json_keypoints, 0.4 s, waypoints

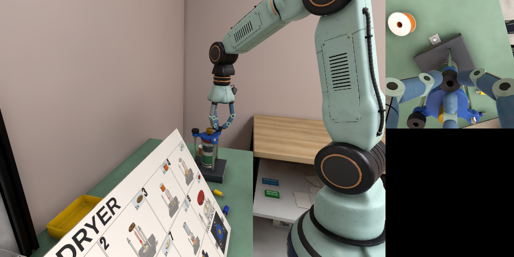R 311 -233 179, 0 0 -100, -58 81 0, 22, tips 0 -18 147, 16 9 147, -17 10 147. Base. Camera 203 543 448, 24 -91 -35, -96 -27 3
{"arm": {"points": [311.0, -232.7, 298.5, 322.9, -249.9, 178.5, 298.5, -215.8, 178.5], "thumb": [0.0, -18.3, 146.6], "index": [16.3, 9.0, 146.7], "middle": [-16.9, 10.4, 147.2]}, "base": [0.0, 0.0, 0.000]}

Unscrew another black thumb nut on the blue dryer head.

{"arm": {"points": [310.0, -232.5, 300.5, 322.9, -249.8, 180.6, 298.2, -215.7, 180.4], "thumb": [0.0, -19.4, 145.8], "index": [17.4, 9.1, 146.5], "middle": [-16.7, 8.2, 145.3]}, "base": [-0.1, -0.2, 0.000]}
